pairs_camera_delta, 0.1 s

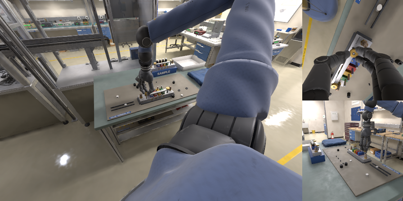R -33 -63 752, 0 72 70, -72 -49 50, 13, tips 0 -18 175, 15 17 177, -15 19 177. Base. Head -48 44. Camera 586, 0 -72 -70

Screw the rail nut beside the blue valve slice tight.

position x=+0 y=+1 z=+0 rotation rx=-0.1 ry=+0.0 rz=+0.0 grip=+2 thumb thumb_x=+0 thumb_y=-1 thumb_z=+0 index index_x=+0 index_y=+2 index_z=+0 middle middle_x=+0 middle_y=+2 middle_z=+0 | base forward=+0 left=+0 turn_left=+0.0 | head pan=+0.1 tilt=+0.0
